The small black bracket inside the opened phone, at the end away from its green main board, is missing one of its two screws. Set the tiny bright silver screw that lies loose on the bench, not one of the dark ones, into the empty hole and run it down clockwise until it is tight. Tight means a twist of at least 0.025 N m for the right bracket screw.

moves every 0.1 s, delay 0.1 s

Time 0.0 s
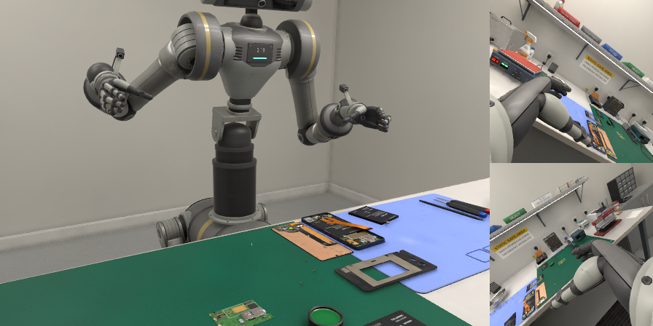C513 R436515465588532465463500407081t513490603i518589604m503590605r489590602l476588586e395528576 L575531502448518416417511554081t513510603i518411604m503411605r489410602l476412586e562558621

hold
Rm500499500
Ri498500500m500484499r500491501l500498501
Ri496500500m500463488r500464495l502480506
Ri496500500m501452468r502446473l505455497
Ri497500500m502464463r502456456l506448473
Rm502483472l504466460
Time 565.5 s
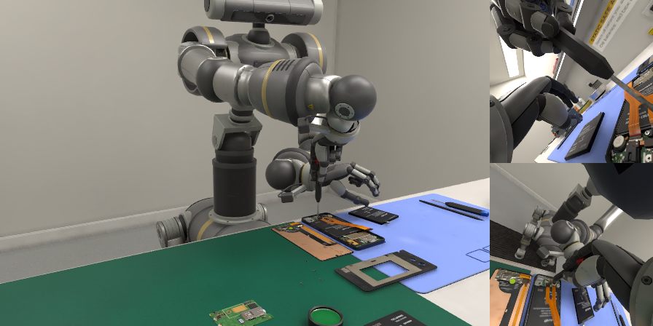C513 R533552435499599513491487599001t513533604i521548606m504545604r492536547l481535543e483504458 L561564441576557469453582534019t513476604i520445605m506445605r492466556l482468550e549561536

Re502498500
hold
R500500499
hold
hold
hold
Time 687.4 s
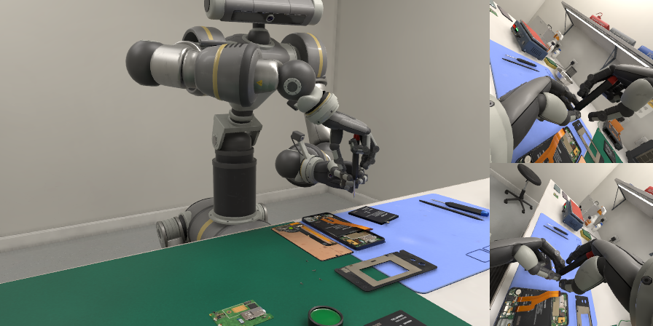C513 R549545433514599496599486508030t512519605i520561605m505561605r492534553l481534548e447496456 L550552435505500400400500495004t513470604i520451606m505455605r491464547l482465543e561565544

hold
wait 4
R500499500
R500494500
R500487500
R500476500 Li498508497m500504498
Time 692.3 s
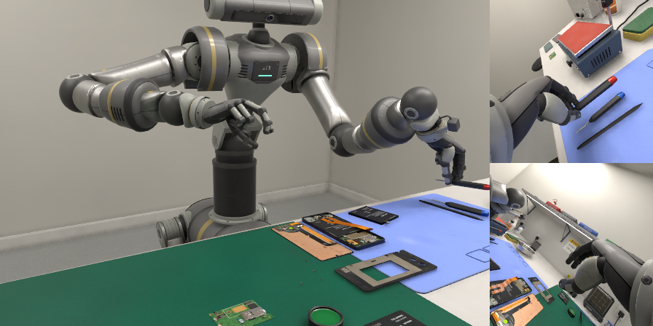C513 R503531432563567460557426464029t512519605i520561605m505560605r492534555l482533550e394513495 L615561462504599489411499455004t513470604i520451606m505455606r491464547l482465543e571549527

L514520507508498503500t502488496i499509497e509495499
L507519504503499501500e509500505
L502513502t503489496i499509496e507502505
hold
hold
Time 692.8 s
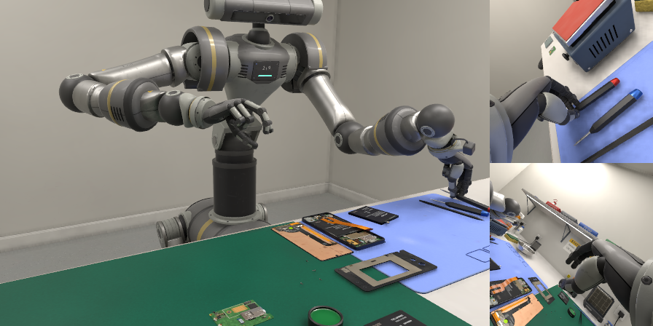C513 R503531432563567460557426464029t512519605i520561605m505560605r492534555l482533550e394513495 L621570466499600502413500451001t512468604i521453605m506456605r491464547l482465543e575547526

hold
L500500500
hold
Lt504489496
L499501500
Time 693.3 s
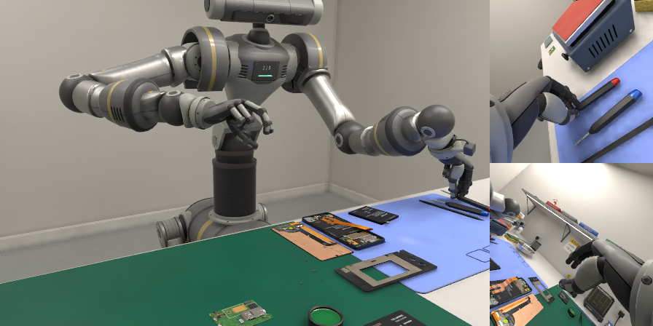C513 R503531432563567460557426464029t512519605i520561605m505560605r492534555l482533550e394513495 L621570466499600502413500451001t512468604i521453605m506456605r491464547l482465543e575547526

L499503500e503501502
L500505500
L501505501
L500504500
L500503500t505489496
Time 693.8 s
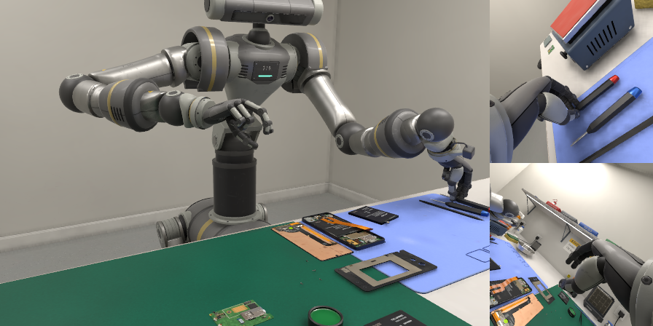C513 R503531432563567460557426464029t512519605i520561605m505560605r492534555l482533550e394513495 L621572466499600502413500451001t512468604i521453605m506456605r491464547l482465543e576547527

L500502500
hold
hold
Lt503493497i498506498m499502499
Lt501498500i500501500m500501500
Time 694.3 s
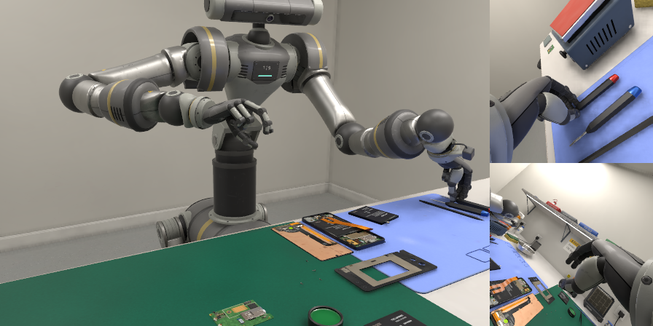C513 R503531432563567460557426464029t512519605i520561605m505560605r492534555l482533550e394513495 L621573466499600502413500451001t513468604i521453605m506456605r491464547l482465543e575548527

L500502500t500501500i500499500m500499500
hold
Lt500501500i500498500m500498500
Lm500498500
R500500500 Lt500504500i500495500m500495500
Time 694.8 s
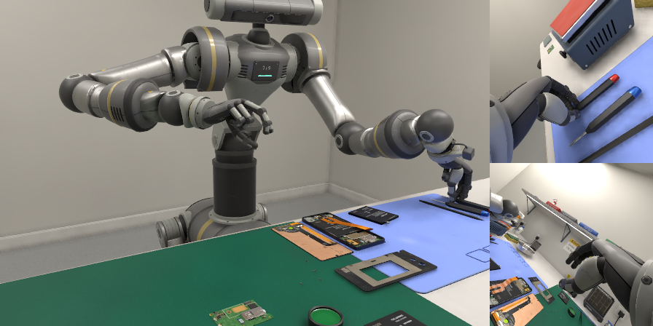C513 R503531432563567460557426464029t512519605i520561605m505560605r492534555l482533550e394513495 L621573466499600502413500451003t512469604i521452605m506455605r491464547l482465543e575548527

Lt501509500i500492500m500491500r500501503l500502502
Lt501510500i500491500l500501502
Lt501511501i499491501m500493501r500501506l501502505
Lt500509501r500501504l501501502
Lt500502501i499498501r500501505l501501505
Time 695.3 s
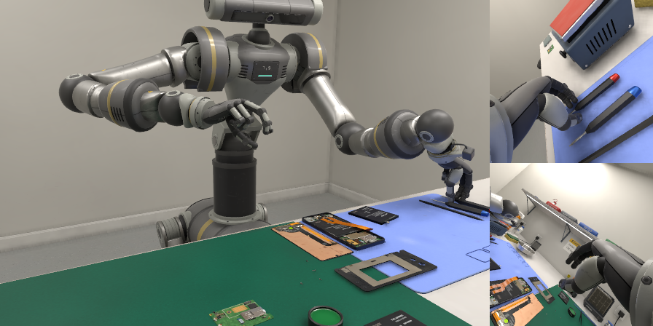C513 R503531432563567460557426464029t512519605i520561605m505560605r492534555l482533550e394513495 L621573466499600502413500451020t513477604i520444605m505446605r491465551l482467546e575548527

Lt500496500m500501500
Lt500489498i500503499m500504498r500500501l500500501
Lt501482495i500506498m499508497r500500497l500500498
L500500500t501483495i499507498m499507497r500500497l501500498
L499497500l501500498
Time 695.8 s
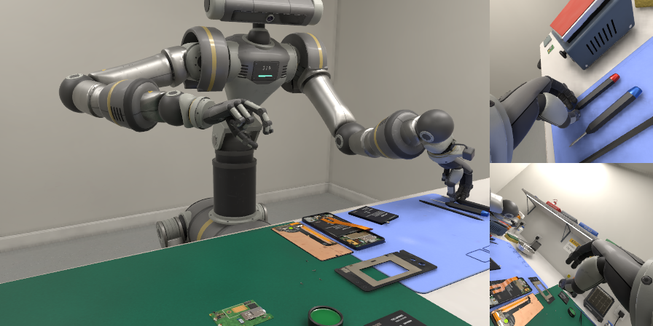C513 R503531432563567460557426464029t512519605i520561605m505560605r492534555l482533550e394513495 L621573466499600502413500451006t513467601i520446604m505451603r491466553l482467548e575548527

L500492500t500500501i500502500m500501500r500500498l501499498
L500486500t500508503i501498501m501497502r500500498
L499474502499500499500t499514505i501497502m501493503r500500499e486498492
L497466506497501498500t499512503i501497501m501493502r500500504l500501504e475502491
L493467513492503497500i500499501m500495501e478511502
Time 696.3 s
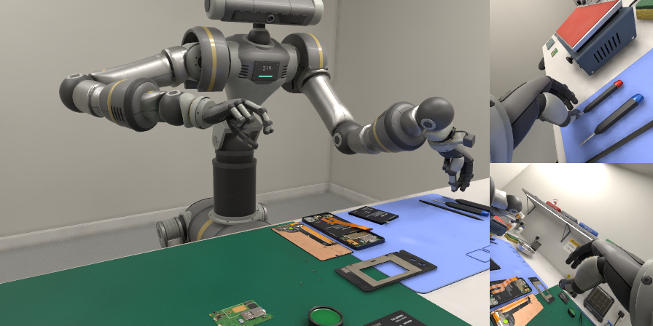C513 R503531432563567460557426464029t512519605i520561605m505560605r492534555l482533550e394513495 L621564466500600500413500451011t513471604i520446605m505449604r492466551l483466546e574547525

L493472519488504495500r500500504
L493477521486505493500
L492478520486505493500e499521524
L492479520485505493500e506519526
L493479520485505493500e507517526
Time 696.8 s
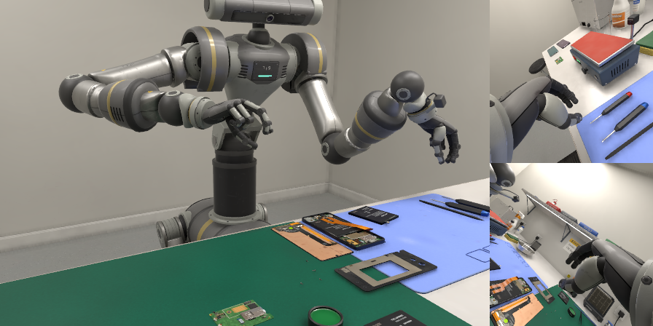C513 R503531432563567460557426464029t512519605i520561605m505560605r492534555l482533550e394513495 L617551475508598479409498458017t513476604i520446605m505445605r492466555l482468550e567556532

L492479520485505493500e502515524
L491479519485505493500
L492480520485505493500e500513522
L494483518487504494500e503511520
L497490510493502497500e502505511
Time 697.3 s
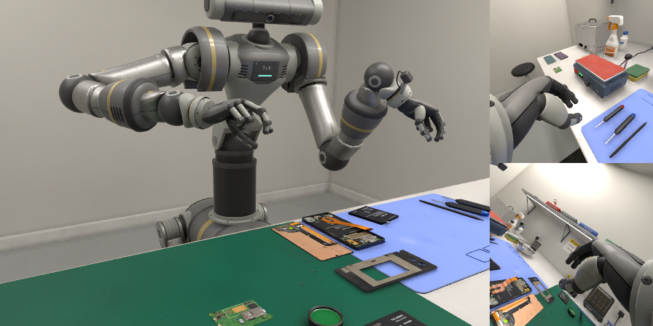C513 R503531432563567460557426464029t512519605i520561605m505560605r492534555l482533550e394513495 L613538486517584449405500468017t513476604i520446605m505445605r492466556l482468550e568564545

hold
L500500499500500500500
hold
hold
L500500500
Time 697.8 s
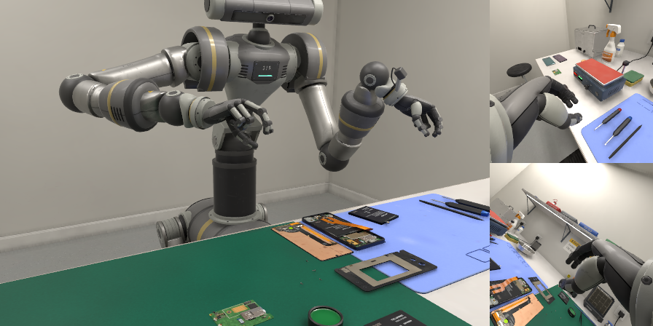C513 R503531432563567460557426464029t512519605i520561605m505560605r492534555l482533550e394513495 L613537487518582446405500469017t513476604i520446605m505445605r492466556l482468550e568566548

hold
hold
hold
hold
hold
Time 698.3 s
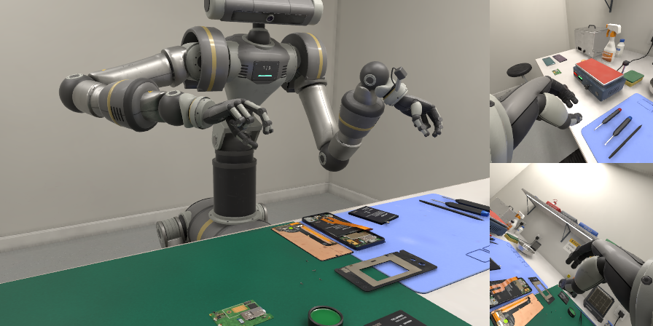C513 R503531432563567460557426464029t512519605i520561605m505560605r492534555l482533550e394513495 L613537487518582446405500469017t513476604i520446605m505445605r492466556l482468550e568566548

hold
hold
hold
hold
hold
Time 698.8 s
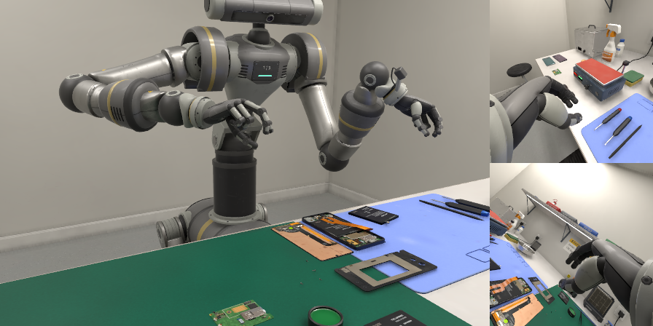C513 R503531432563567460557426464029t512519605i520561605m505560605r492534555l482533550e394513495 L613537487518582446405500469017t513476604i520446605m505445605r492466556l482468550e568566548

done
